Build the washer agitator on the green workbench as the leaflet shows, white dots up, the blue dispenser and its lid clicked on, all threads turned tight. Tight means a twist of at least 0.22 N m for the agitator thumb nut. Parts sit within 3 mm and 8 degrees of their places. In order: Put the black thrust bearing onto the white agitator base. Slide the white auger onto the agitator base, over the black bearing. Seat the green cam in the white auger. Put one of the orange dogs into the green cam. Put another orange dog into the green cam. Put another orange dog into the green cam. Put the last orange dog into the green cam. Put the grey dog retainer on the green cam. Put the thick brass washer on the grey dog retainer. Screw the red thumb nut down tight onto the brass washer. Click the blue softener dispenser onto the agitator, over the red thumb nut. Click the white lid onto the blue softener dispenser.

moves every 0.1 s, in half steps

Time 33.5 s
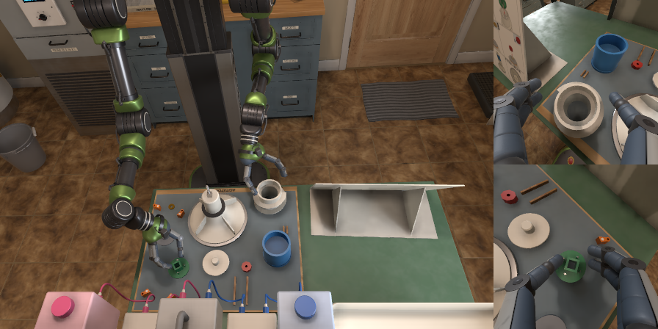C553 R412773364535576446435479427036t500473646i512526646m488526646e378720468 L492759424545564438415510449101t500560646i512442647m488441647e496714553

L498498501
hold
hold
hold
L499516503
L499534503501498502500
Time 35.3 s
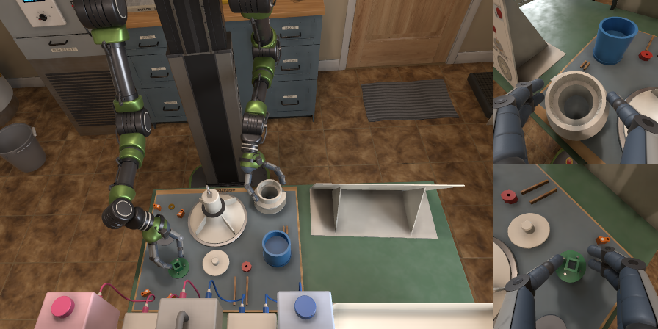C553 R412773364535576446435479427036t500473646i512526646m488526646e378720468 L491770424545565438415510448089t500554646i512448647m488447647e496715551

Lt500490500i500504500m500510500
L501500502t500495500i500503500m500503500
Lt500487500i500509500m500509500
Lt500478498i500515499m500516499
Li500514499m500518499
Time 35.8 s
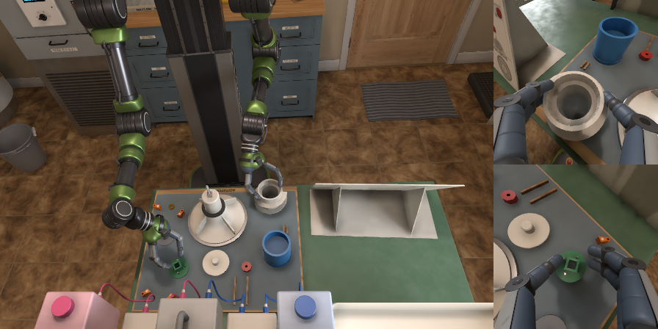C553 R412773364535576446435479427036t500473646i512526646m488526646e378720468 L491770424545565438415510448073t500545646i512462646m488448646e496715551

Lt500476496i500514498m500525498
Lt500479497m500526499
Lt500485499i500502500m500522500
Lt500491500i500495501m500519500
Lt500493500i500492501m500517500
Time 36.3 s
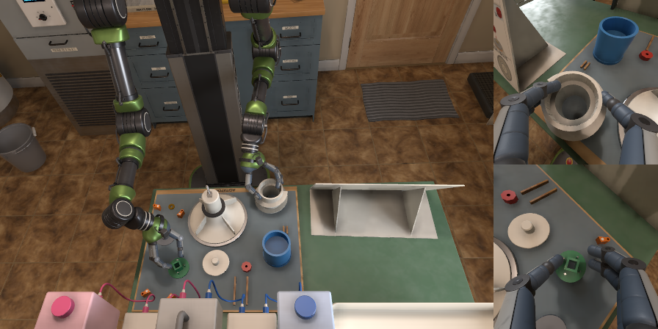C553 R412773364535576446435479427036t500473646i512526646m488526646e378720468 L491770424545565438415510448069t500544645i512469646m488446646e496715551

Lt500495500i500492501m500515500
L498494501t500496500i500493501m500513501
L497470499t500495499i500496500m500513500
L492442495t500491500i500501500m500518500
L478410483t500484498i500507499m500522499
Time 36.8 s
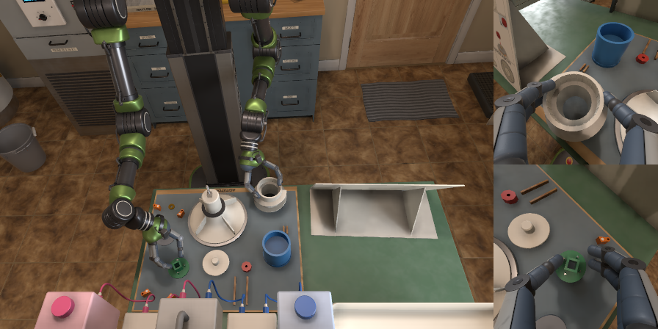C553 R412773364535577446435479427036t500473646i512526646m488526646e378720468 L491767424545565438415510448074t500546645i512462646m488448646e497715551

L461390470t500477497i500512498m500527498
L446374454t500478497m500526498
L437364447t500483499i500502500m500521500
L433358444t500489499i500495501m500518500
L431356443t500492500i500492501m500516500
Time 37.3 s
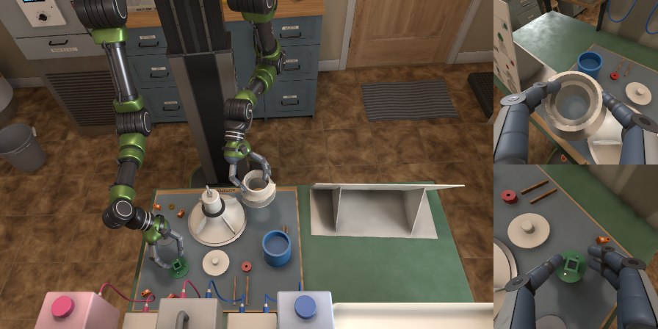C553 R412773364535577446435479427036t500473646i512526646m488526646e378720468 L480740414545565438415510449069t500544645i512469646m488447646e500721538

L429356444t500494500i500492501m500514500
L426358447t500496500i500493501m500513500
L415368458500502500500t500495500
L407382470500508500500t500492500i500501500m500518500
L417416485504526499500t500485499i500506499m500521499
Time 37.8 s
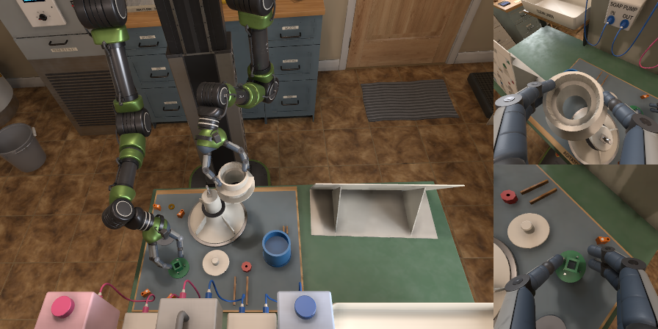C553 R412773364535577446435479427036t500473646i512526646m488526646e379721468 L465716405544565438414510449074t500546645i512462647m488448646e491727510

L435446499507544497500t500478497i500511498m500526498
L454472509509558496500
L462484513507566497500t500483498i500503500m500521499
L465492514506568498500t500488499i500496501m500518500
L465496516504570499500t500492500i500493501m500516500
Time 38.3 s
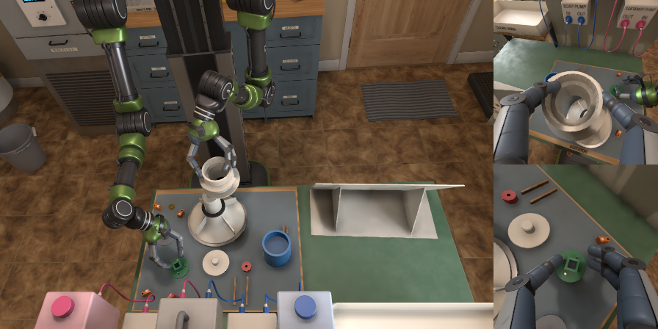C553 R412773365535576446435479427036t500473646i512526646m488526646e378721468 L453709405518568428402514489069t500544645i512469646m488447646e487728504

L463500516500570500500t500494500i500492501m500514500
L464500518499570503500t500495500i500493500m500513500
L467502519496566506500t500495500i500495500m500512500
L470504518495560508500t500492500i500499500m500517500
L474504516495552508500t500487499i500505500m500520500
